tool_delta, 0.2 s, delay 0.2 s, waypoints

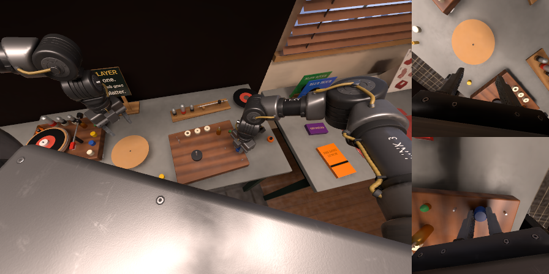R 165 679 316, 0 100 0, 56 0 -83, 24. L -343 501 329, 0 100 0, 65 1 76, 68. Base. Camera 753, 0 87 49, 100 0 0

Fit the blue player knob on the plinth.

R500500508500500501476 L501500500500500501500 B500500500
